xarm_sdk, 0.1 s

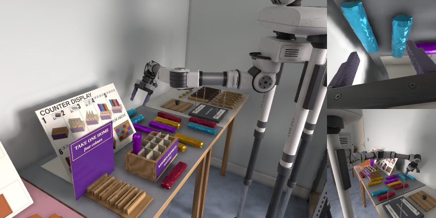R 823 -276 102, 38 36 -86, -86 48 -17, 80. Base. Camera 669 1026 633, 0 -91 -40, -100 -2 3
arm.set_servo_cartesian([822.7, -275.9, 102.1, -168.5, 29.2, -113.8])
arm.set_gripper_position(615)
base.move(0.0, 0.0, 0.0)

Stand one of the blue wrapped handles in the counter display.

arm.set_servo_cartesian([828.0, -315.7, 94.4, -176.3, 32.3, -122.5])
base.move(-0.1, 0.0, 0.0)
